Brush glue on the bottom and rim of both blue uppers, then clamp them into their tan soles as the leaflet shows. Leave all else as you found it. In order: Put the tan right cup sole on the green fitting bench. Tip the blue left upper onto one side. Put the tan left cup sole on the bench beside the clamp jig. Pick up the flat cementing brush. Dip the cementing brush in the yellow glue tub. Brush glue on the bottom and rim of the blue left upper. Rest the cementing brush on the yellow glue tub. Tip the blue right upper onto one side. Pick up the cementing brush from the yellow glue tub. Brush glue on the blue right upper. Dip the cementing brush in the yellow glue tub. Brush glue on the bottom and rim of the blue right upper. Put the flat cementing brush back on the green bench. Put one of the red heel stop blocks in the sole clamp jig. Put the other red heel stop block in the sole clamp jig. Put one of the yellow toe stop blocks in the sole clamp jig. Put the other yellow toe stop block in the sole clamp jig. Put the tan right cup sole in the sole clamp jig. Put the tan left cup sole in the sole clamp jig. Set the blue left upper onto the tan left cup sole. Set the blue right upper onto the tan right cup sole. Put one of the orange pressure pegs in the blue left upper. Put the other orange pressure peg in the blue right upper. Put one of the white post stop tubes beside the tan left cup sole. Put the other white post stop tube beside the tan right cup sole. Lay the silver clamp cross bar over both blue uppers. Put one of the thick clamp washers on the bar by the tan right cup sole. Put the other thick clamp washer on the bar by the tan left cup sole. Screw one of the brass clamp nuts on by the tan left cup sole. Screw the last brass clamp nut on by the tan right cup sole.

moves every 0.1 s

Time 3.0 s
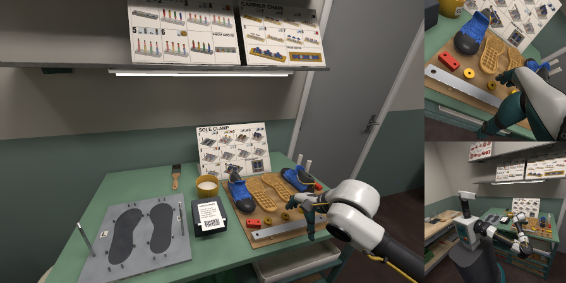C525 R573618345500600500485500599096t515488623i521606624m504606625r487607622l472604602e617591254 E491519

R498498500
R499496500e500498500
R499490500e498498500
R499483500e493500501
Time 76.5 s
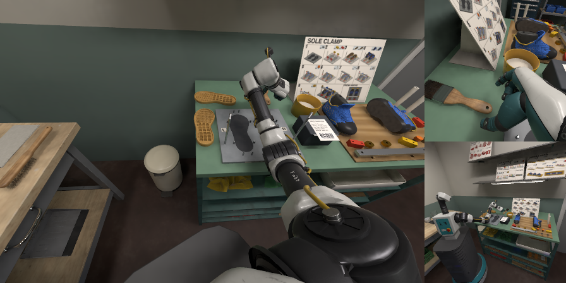C551 R577609415502585553600500497048t515505625i515592626m506544575r490540566l478539559e556601317 E470545

R500520499t500511500i500489500
R500511498t500506500i500488500
Rt500505500i500496500
Ri500496500
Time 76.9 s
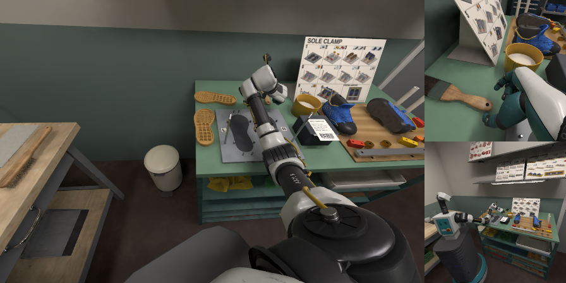C551 R577613415502585553600500497034t515513625i515581626m506544575r490540566l478539559e556603315 E470545

Rt500505499i500495499m500500499r500500499
Rt500501500i500497500m500500499r500501500
Rt500507499i500492499r500500499
R500504503t500499500i500501500m500500501r500500501
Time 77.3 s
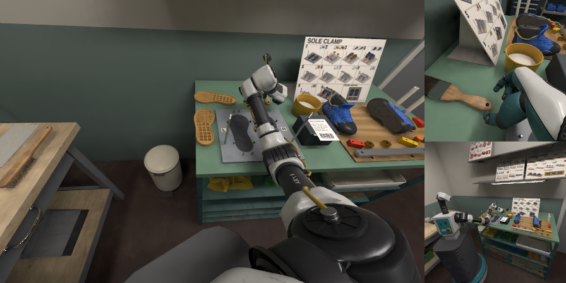C551 R577614415502585553600500497026t515518624i515575625m506544574r490540566l478539559e556603315 E470545

R500511508m500500501
R499514511
R499513512
R500512512
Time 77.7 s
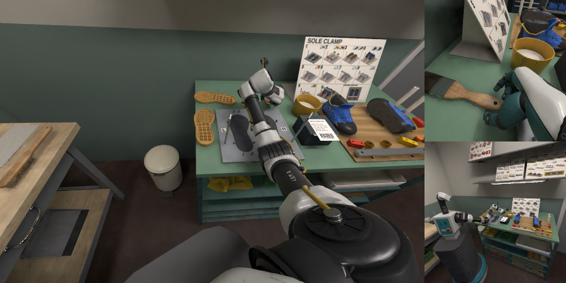C551 R577620421502585553600500497030t515516624i515578625m506544575r490540567l478539559e552602317 E470545

R500511511
R500507507r500500499
hold
hold
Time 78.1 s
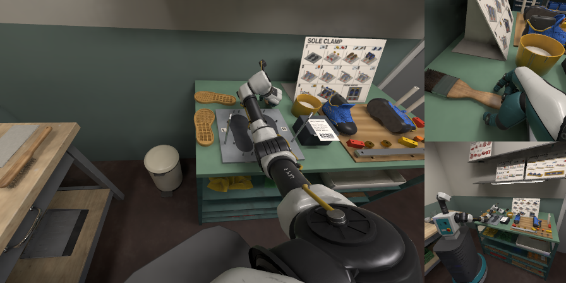C551 R577623424502585553600500497030t515516624i515578625m506544575r490540566l478539559e549599319 E470545

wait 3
R500500498
R500501498
R500503498
R500498499
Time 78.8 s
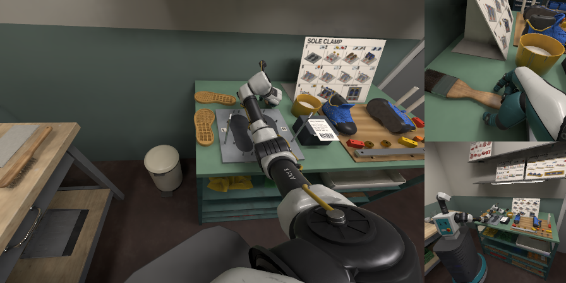C551 R577623424502584554600500497031t516515624i515578625m506544575r490540566l478539559e549600319 E470545

hold
hold
hold
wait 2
Rt499505500i499495500
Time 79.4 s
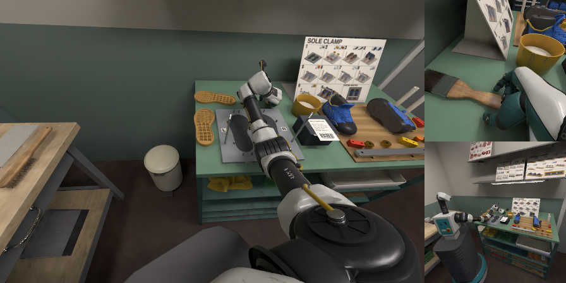C551 R577623424502585553600500497030t516515624i515578625m506544575r490540566l478539559e549600319 E470545

hold
Ri500496500
Rt499504500i500496500
Ri500496500
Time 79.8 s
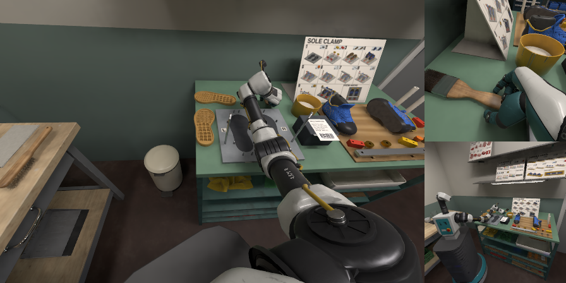C551 R577623424502585553600500497023t516520624i515573625m506544574r490540566l478539559e549600319 E470545

Rt499504500i500496500
Rt499504500i500496500
Rt499504500i500496500
Rt499505500i500496500
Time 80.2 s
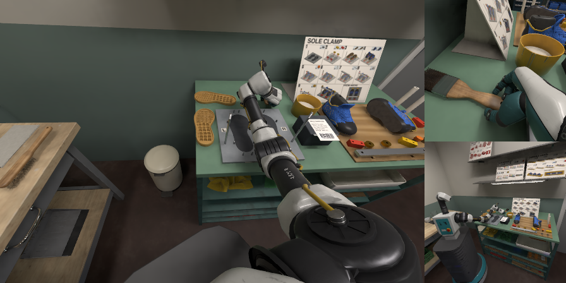C551 R577623424502585553600500497018t516523625i515568625m506544574r490540566l478539559e549600319 E470545

Rt499505500i500496500
Rt499502500i500498500
Rt500506499i501495499m500500499
Rt500512497i502489497m500500497r500500497l501500498
Rt500516495i502484495
Rt500513497i501487497m500500497r500500497l501501497
Rt500507498i501493498m500500497r500500497
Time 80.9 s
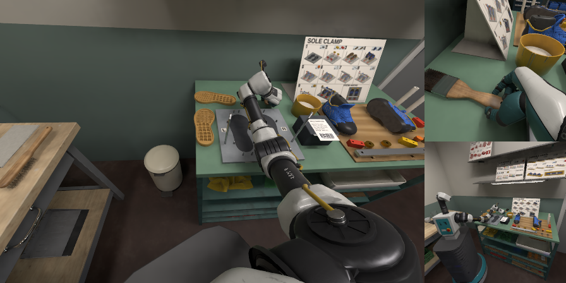C551 R577623424502585553600500497014t516526624i515566625m506544571r490540563l479540557e549600319 E470545

Rt500506499i501494499m500500497r500500497l500500498
Rm500500497r500500497l500500498
Rm500500497r500500497l500500498
Rm500500497r500501498l500501498
Rm500500497l500501498
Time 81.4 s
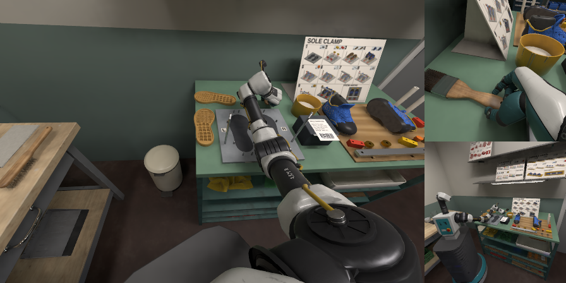C551 R577623424502585553600500497015t516525624i516567625m506544566r490540559l479540553e549600319 E470545

hold
Rm500501499r499501499
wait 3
R500496498499497499500
R501494498497493498500
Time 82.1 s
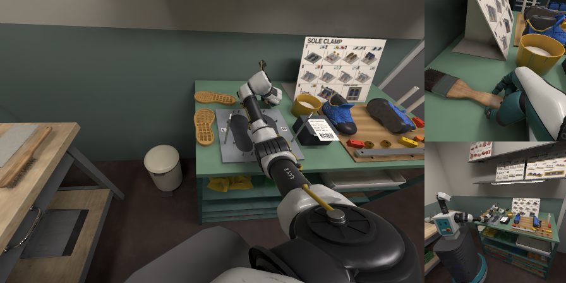C551 R577623424501585553600499499016t516525624i515567625m506545565r490541558l478541552e549600319 E470545

R504494497495488497500
R506495496493484496500
R506496496491481495500
R506496497491479494500
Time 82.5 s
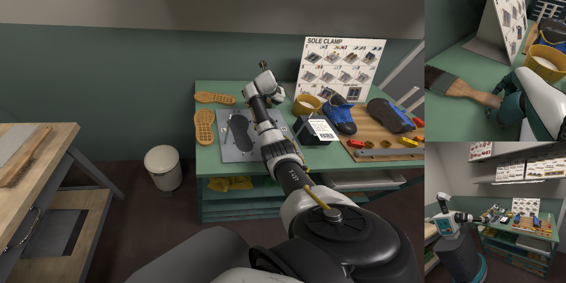C551 R579622422496590543598495520016t516525624i515567625m506545565r490541558l478541552e555600317 E470545

R506497497491479494500
R506497496491480494500
R506497496491480495500
R506497496491479495500
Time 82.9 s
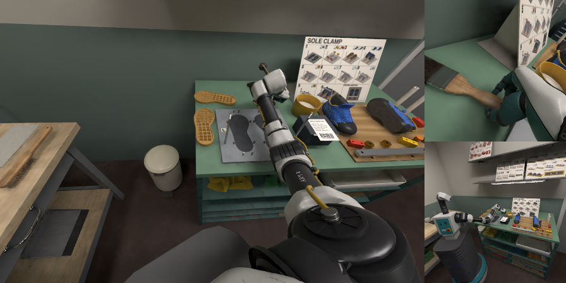C551 R581622421492595529587492549016t516525624i515567625m506545565r490541558l478541552e562599316 E470545

R506497496490479494500
R505497497490480494500
R505496497491480494500
R505498496491480494500
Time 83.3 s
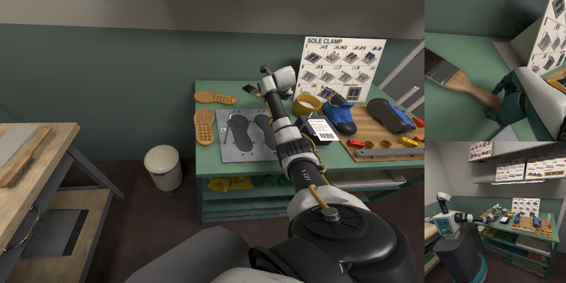C551 R583622420494599513568494573016t516525624i515567625m506545565r490541558l478541552e565596316 E470545

R505497496492480495500
R504497497492483496500
R502498497494488496500
R501500497497492498500
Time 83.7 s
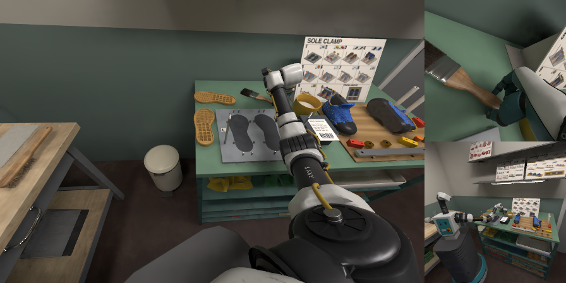C551 R585622419499600501548499587016t516525624i515567625m506545565r490541558l478541552e566593318 E470545

R500500497499496499500
hold
hold
R499498499t499504499i500495499r500501500
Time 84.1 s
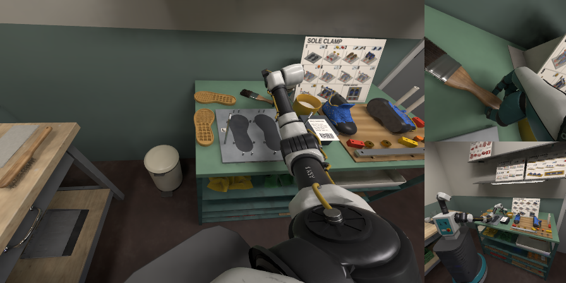C551 R586623418500600500545500589016t516525624i515567625m506545565r490541558l478541552e567593318 E470545

Rt500501500i500498500
Rt500499500i500501500r500499500
R500497498t500497500i500503500r500499500
Rt500495500i500505500
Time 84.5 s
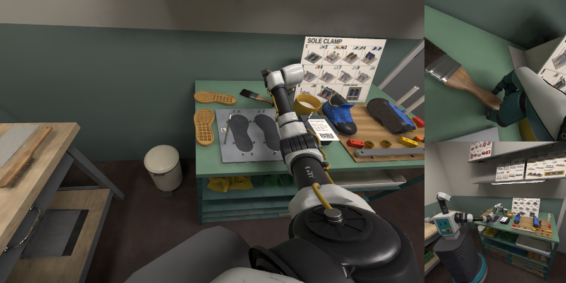C551 R586622419500600500545500589019t516523624i515569626m506545565r490541558l478541552e567593318 E470545

Rt500490500i500511500m500499504r500500503l500499502
Rt500493500i500508500m500499507r500499504l501498503
Rm500499507l500499505
Rt499499500m500500505
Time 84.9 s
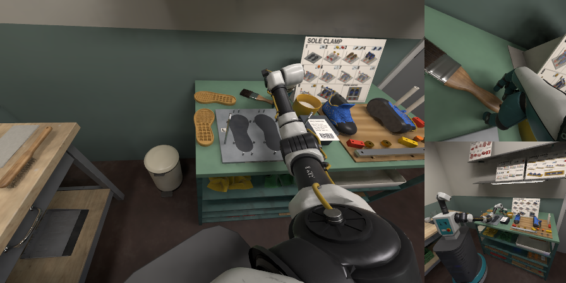C551 R586622418500600500545500589030t516515624i515578626m506543572r490540562l478539556e567593318 E470545

Rm500500503r500500502l500500503
Rr500500502
Rr500500502l501500502
Rr500500502
Rr500500502
R499495498
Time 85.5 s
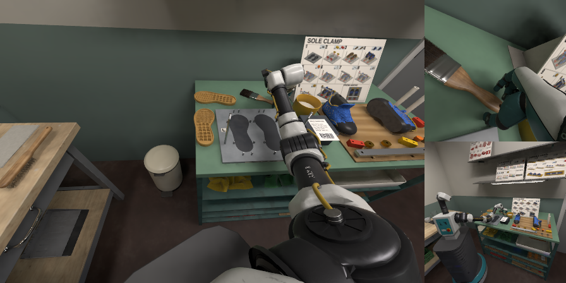C551 R586622418500600500545500589031t515515625i515578626m506543574r490540565l479539560e567593318 E470545

R500487498
R500479498
R500475498
R499477498
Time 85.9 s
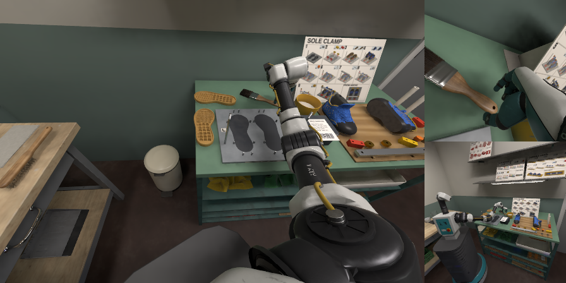C551 R586615418500600500545500589031t515515625i515578626m506543574r490540566l479539560e567591319 E470545

R499484498
hold
hold
hold
R500496498
